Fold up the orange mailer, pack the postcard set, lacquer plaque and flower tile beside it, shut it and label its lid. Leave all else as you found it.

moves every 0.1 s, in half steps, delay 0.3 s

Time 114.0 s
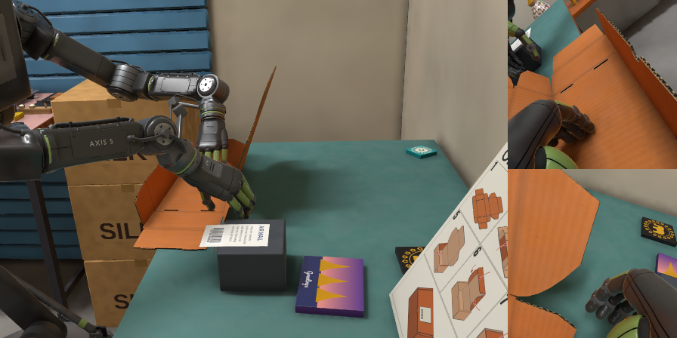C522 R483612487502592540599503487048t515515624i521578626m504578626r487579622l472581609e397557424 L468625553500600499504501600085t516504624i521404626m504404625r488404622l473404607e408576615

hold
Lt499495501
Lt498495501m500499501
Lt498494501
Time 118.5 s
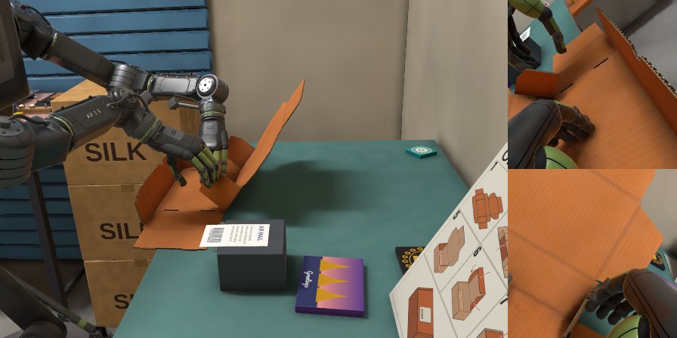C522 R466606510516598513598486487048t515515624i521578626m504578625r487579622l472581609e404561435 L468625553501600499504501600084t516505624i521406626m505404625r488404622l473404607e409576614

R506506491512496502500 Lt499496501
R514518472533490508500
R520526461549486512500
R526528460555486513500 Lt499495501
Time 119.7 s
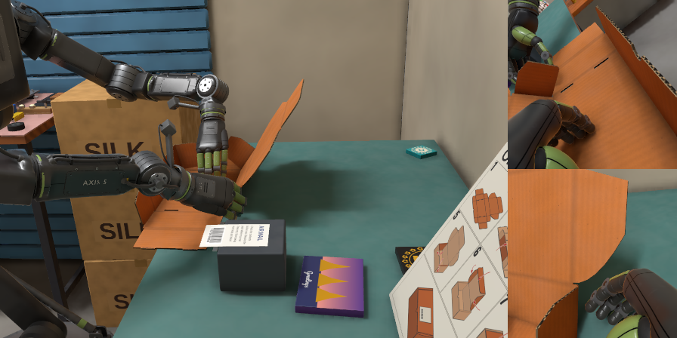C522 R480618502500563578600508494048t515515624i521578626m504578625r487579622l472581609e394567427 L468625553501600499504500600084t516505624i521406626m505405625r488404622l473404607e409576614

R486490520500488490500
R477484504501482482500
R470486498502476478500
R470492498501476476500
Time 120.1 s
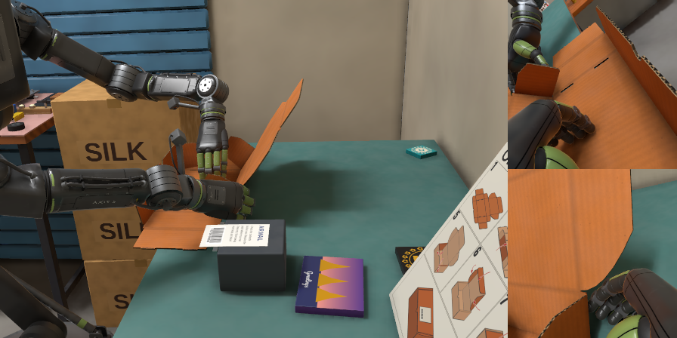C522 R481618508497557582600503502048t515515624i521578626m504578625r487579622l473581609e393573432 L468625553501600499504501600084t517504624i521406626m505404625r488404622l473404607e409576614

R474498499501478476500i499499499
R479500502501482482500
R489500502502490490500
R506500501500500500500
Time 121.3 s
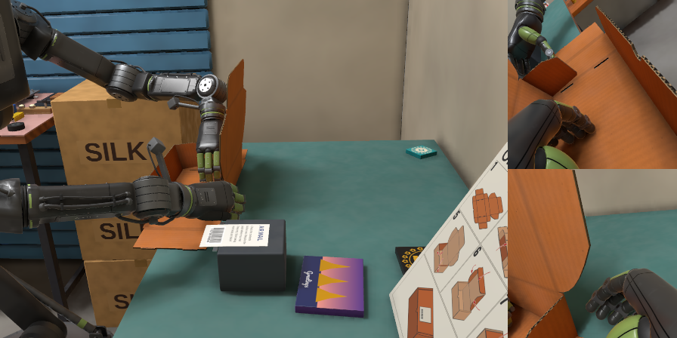C522 R477617499496561579599491512048t515515624i521578626m504578625r487579622l473580609e387577429 L468625553501600499504501600084t516505624i521406626m504405625r488404622l473404607e409576614

hold
R489490494492502498500
R472480484478506498500
R462470476470508496500
R453470481468506496500
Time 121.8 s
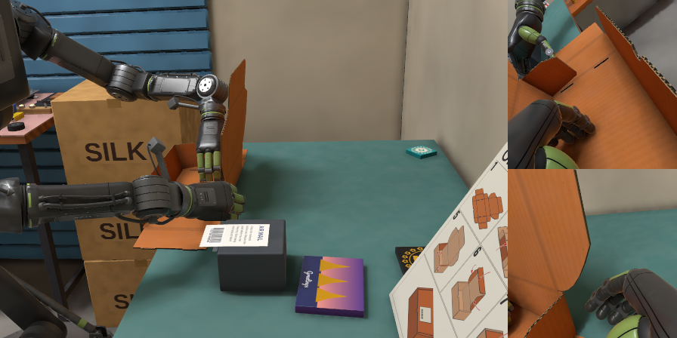C522 R476617499496562579599492512048t515515624i521578626m504578625r487579622l473581609e386575427 L468625553501600499504501600084t516505624i521406626m505405625r488404622l473404607e409576614

R451472490468504496500e484452458
R452472495466504495500e481474472
R444470503460502494500e483488482
R429468517453498491500
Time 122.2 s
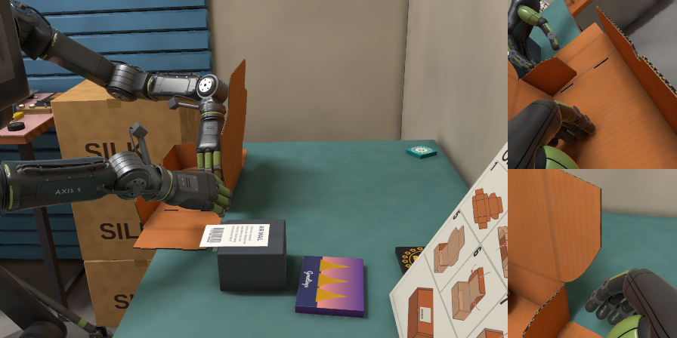C522 R466611494502579561599491510048t515515624i521578626m504578625r487579622l473581609e383562415 L468625553501600499504501600084t516505624i521406626m505405625r488404622l473404607e409576614

R424470526448498494500
R425478530448502504500
R430494535452506517500
R437512541457514532500
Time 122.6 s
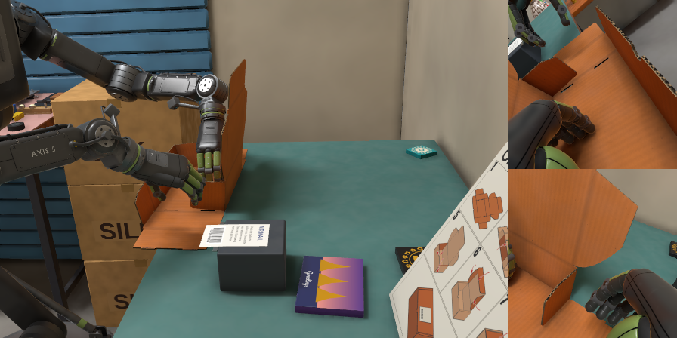C522 R454606495506593536599488512048t515515624i521578626m504578625r487579622l473581609e382561413 L468625553501600499504501600084t516505624i521406626m504405625r488404622l473404607e409576614

R452536535469520522500e561520571
R475562524485520491500e516540544
R507558507495516473500e488544520
R536526491499512475500e493520507 Lt499494501
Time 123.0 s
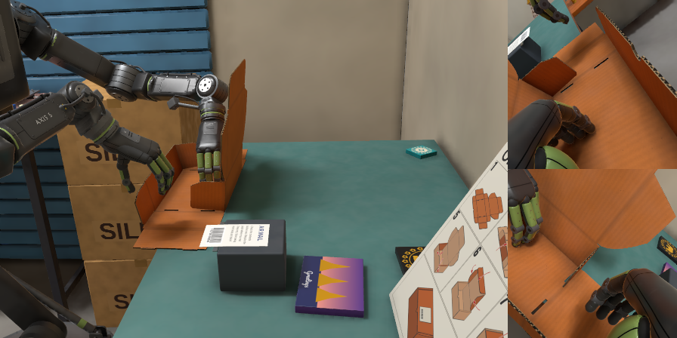C522 R439606501494600504600505506048t515515624i521578626m504578625r487579622l473581609e394563425 L468625553501600499504501600084t516505624i521406626m504405625r488404622l473404607e409576614

R561502490499504484500
R571496504500496490500
R570498526499490494500
R563504545499486496500
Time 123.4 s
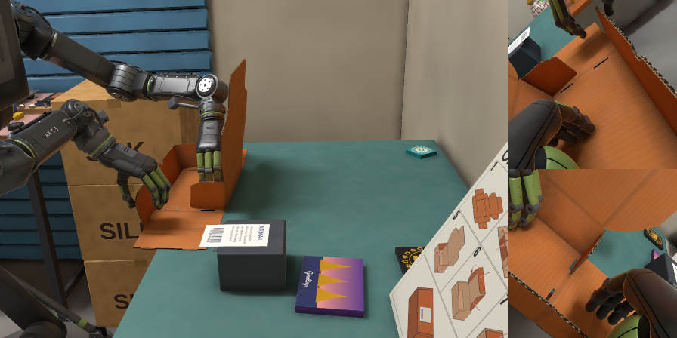C522 R443615501510599500599490494048t515515624i521578626m504578625r487579622l473581609e394568427 L468625553501600499504501600084t516504624i521406626m504404625r488404622l473404607e409576614

R550508559499482504500t502502500e536494546
R534512568499482514500e541490553
R515514568500486520500t502503500e537494558
R498516565500494522500e529500559
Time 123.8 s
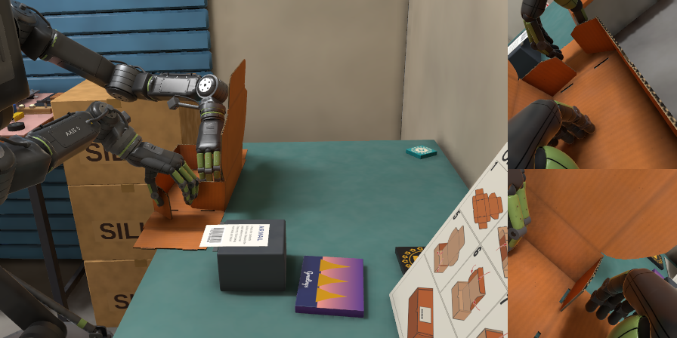C522 R458616507513599500599487503049t514514624i521578626m504578625r487579622l473581609e400567435 L468625553501600499504501600084t516504624i521406626m504404625r488404622l473404607e409576614

R485512554498498520500t502502500i499501499
R477512542497500516500 Lt499493501
R474510530498500512500t502500500 Lm499501500
R471508523500500508500
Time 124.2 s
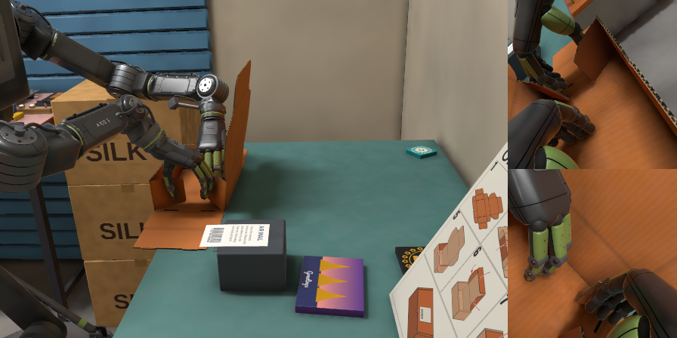C522 R459619521498600501599502511046t515516624i521578626m504578625r487579622l473581609e407567448 L468625553501600499504501600084t517504624i521406626m505404625r488404622l473404607e409576614

R479506514t501499501i501500501
R489502506
Rt501498500
Ri500499500
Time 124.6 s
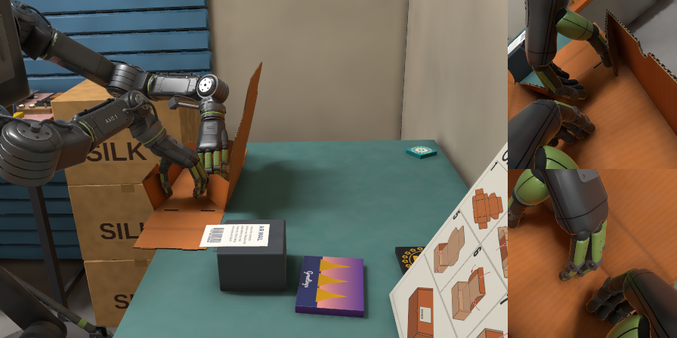C522 R453621528490599500599510512046t516517624i520579625m504578625r487579622l473581609e407568452 L468625553501600500504500600084t516504624i521406626m504404625r488404622l473404607e409576614

Rt500497500 Lt499494501
hold
hold
hold
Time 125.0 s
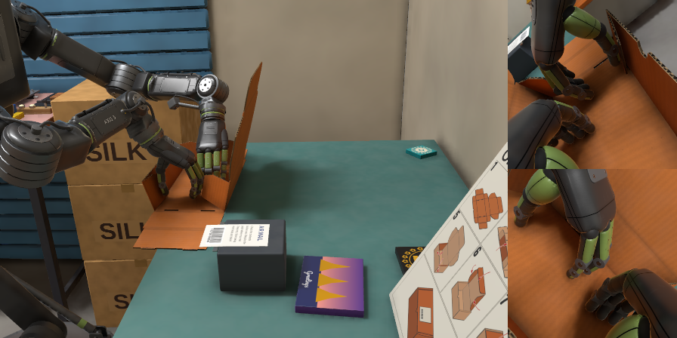C522 R453621528490600500599510511046t516517624i521578626m504578625r487579622l473581609e407569452 L468625553501600500504500600084t516504624i521406626m504404625r488404622l473404607e409576614

R508482489500500488500t499497500
R523450468503500466500
R523432454505500452500
R508434451506500448500e474490434
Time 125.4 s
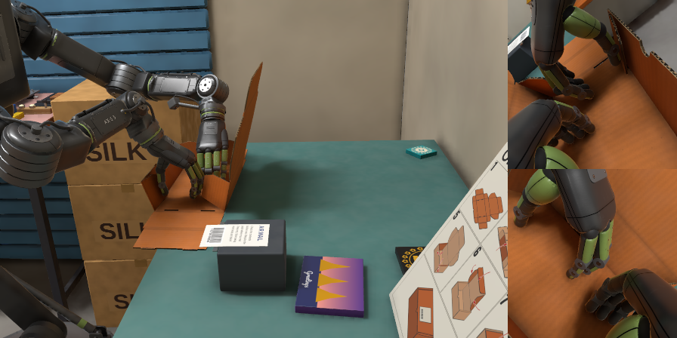C522 R453621528491600500599509511047t516516625i521578626m504578625r487579622l473581609e407568451 L468625553501600500504500600084t516504624i521406626m504404625r488404622l473404607e409576614

R493446454504502458500t500501500
R486458457503506476500
R488474467502506490500
R495490485501504496500t500501500
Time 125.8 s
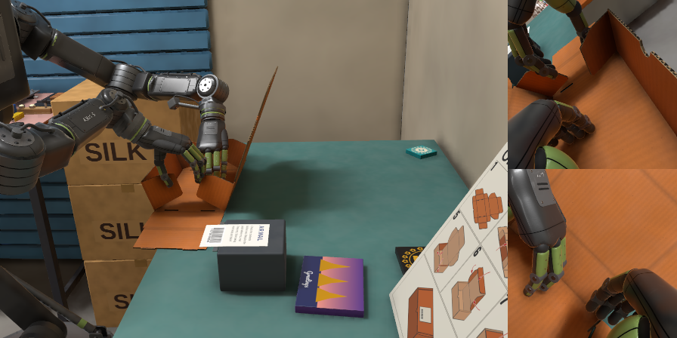C522 R458608518525597503596475511049t515514625i521578626m504578625r487579622l473581609e402566437 L468625553501600500504500600084t516504624i521406626m504404625r488404622l473404607e409576614

hold
hold
hold
hold
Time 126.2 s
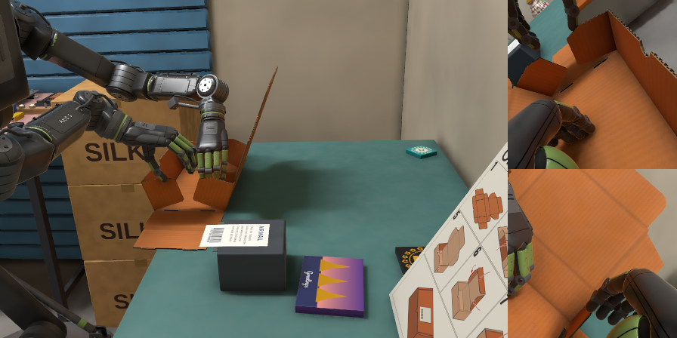C522 R456603512533594503594467507048t515515625i521578626m504578625r487579622l473581609e400566433 L468625553501600500504500600084t516504624i521406626m504404625r488404622l473404607e409576614

R511500478507498505500
R521502457518498512500
R532512453531496518500
R538524461542494523500e465480450
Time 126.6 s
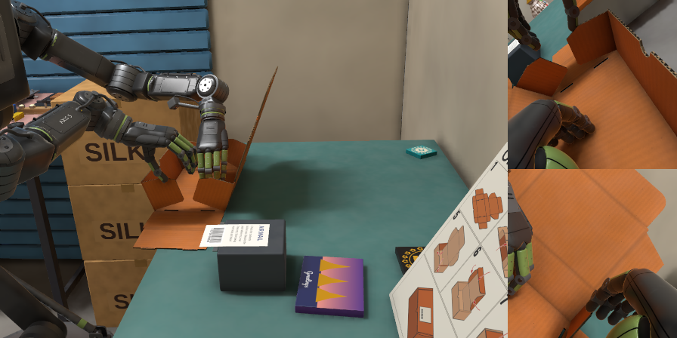C522 R457603511531595505595468507048t515515625i521578626m504578625r487579622l473581609e399565431 L468625553501600500504500600084t516504624i521406626m504404625r488404622l473404607e409576614

R545530468550494526500
R548532475554496527500
R546532483553498523500
R545530488551498518500
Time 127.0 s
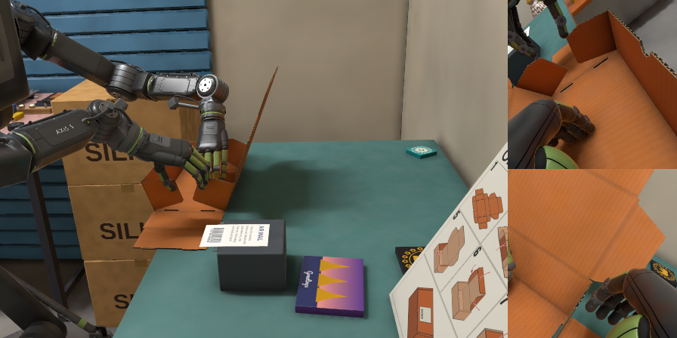C522 R464608503515593534599483503048t515515625i521578626m504578625r487579622l473581609e392562421 L468625553501600500504500600084t516504624i521406626m504404625r488404622l473404607e409576614

R538526493542498514500e523474507
R529516496531500508500
R523512498524502505500
R521512498520502504500e507518516
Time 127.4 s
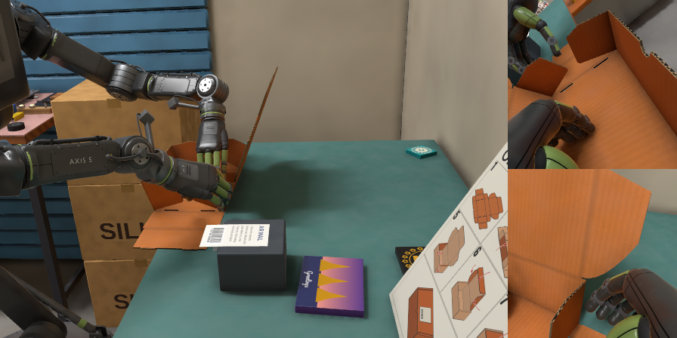C522 R474614502500574567600498502048t515515625i521578626m504578625r487579622l473581609e393558421 L468625553501600500504500600084t516504624i521406626m504405625r488404622l473404607e409576614

R523512498520502504500e492548519
R520514500519500506500e485564526
R516510513516498501500
R509504536511494496500
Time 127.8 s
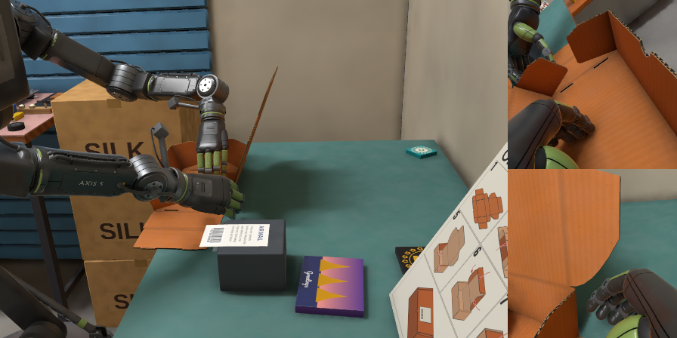C522 R478616501499564577600501500048t515515625i521578626m504578625r487579622l473581609e394562424 L468625553501600500504500600084t516504624i521406626m504405625r488404622l473404607e409576614

R495498538506488491500
R478492520501482484500
R471492504500478480500
R471494501502478480500
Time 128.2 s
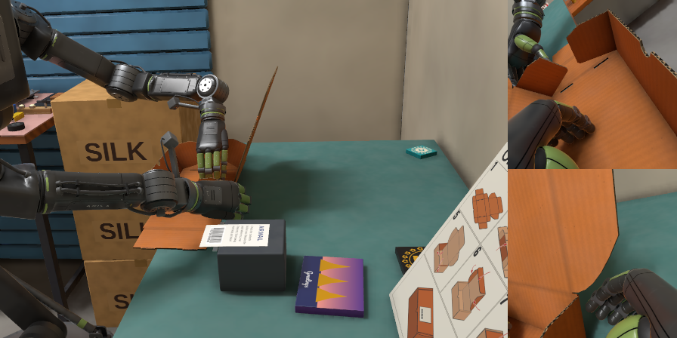C522 R480617507496557582600499506048t515515625i521578626m504578625r487579622l473581609e393572430 L468625553500600500504500600084t516504624i521406626m504405625r488404622l473404607e409576614

R480498500501484484500
R490500500500492490500
R506500501500500500500
R522502500496506507500i500497499
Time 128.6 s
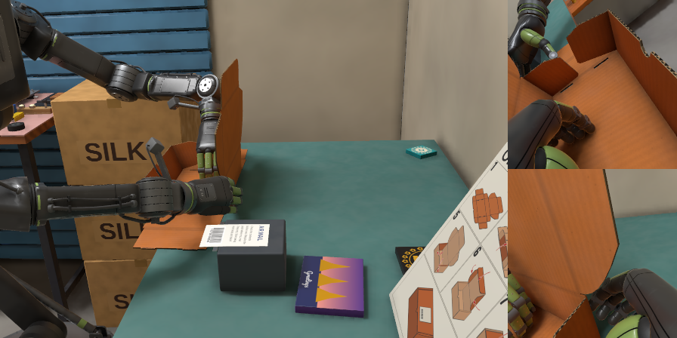C522 R474616507492557582597485520049t515515625i521580626m504578625r487579622l473581609e388578431 L468625553501600500504500600084t516504624i521406626m504405625r488404622l473404607e409576614

R519500485492514511500
R501496462486520509500
R482490458483516503500
R472484474485508493500i500501501e492446449
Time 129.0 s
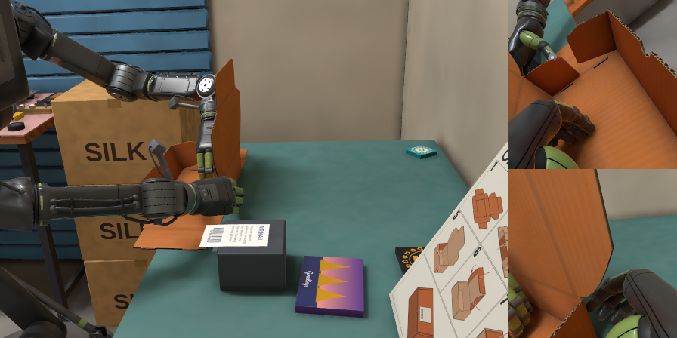C522 R477617506494559580598489516048t515515625i521577625m504578625r487579622l473581609e390576431 L468625553500600500504500600084t516504624i521406626m504405625r488404622l473404607e409576614

R470484486488500489500e494452460
R471482490488498489500e494454466
R471484490486498489500
R469482490488498489500
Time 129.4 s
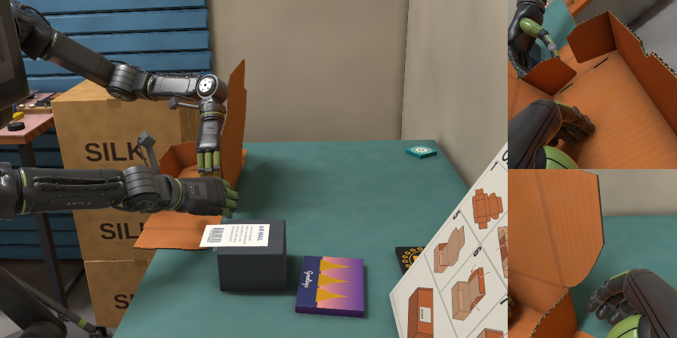C522 R472615499501568573599487510048t515515625i521578626m504578625r487579622l473581609e388564420 L468625553501600500504500600084t516504624i521406626m504405625r488404622l473404607e409576614

R454478495488488477500e481464470
R432472505487472461500
R422470515488458449500
R418476523491450443500e501440482
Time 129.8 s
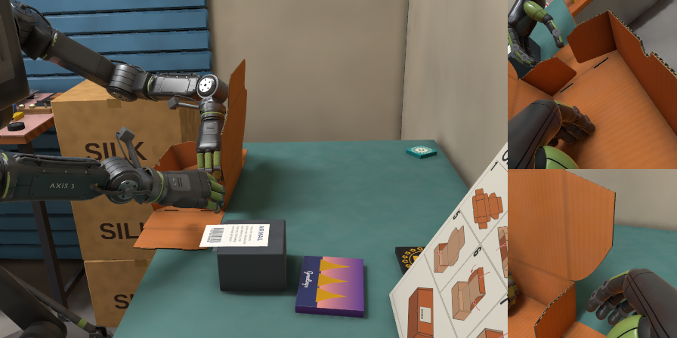C522 R465611496507574567596477516048t515515625i521578626m504578625r487579622l473581609e385555413 L468625553501600500504500600084t516504624i521406626m504405625r488404622l473404607e409576614

R418488535488448445500
R417506549486452448500
R423518560483460452500
R431524572482468458500
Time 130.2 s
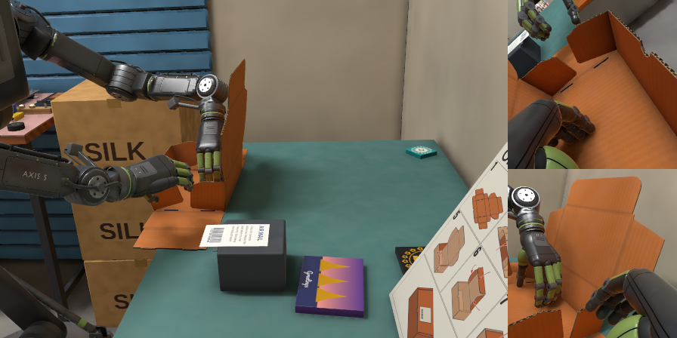C522 R448607500516575564568445548048t515515625i521578626m504578625r487579622l473581609e383546408 L468625553501600500504500600084t516504624i521406626m504405625r488404622l473404607e409576614

R453518585486478469500
R482510594491486482500
R509496571498494491500
R531482529
